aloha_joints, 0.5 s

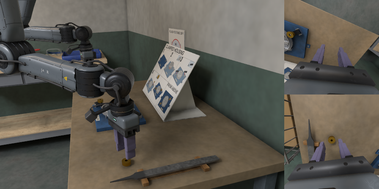R joints -6 -2 35 92 -19 -85 -41, 336 -432 52, 0 0 -100, -42 91 0, 44. L joints -34 13 -18 128 6 -92 31, 214 183 141, 0 0 -100, -26 97 0, 44. Torso joints 678. Base. Camera 300 -1014 431, 15 93 -34, 98 -17 -5
[-0.601, 0.226, -0.316, 2.239, 0.097, -1.601, 0.549, 0.47, -0.101, -0.043, 0.609, 1.601, -0.334, -1.487, -0.713, 0.47, 0.678, 0.000, 0.000, 0.000]

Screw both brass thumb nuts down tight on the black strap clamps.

[-0.374, 0.313, -0.626, 2.146, 0.226, -1.662, 1.128, 0.47, -0.102, -0.003, 0.568, 1.482, -0.309, -1.382, -0.697, 0.47, 0.678, 0.000, 0.000, 0.000]
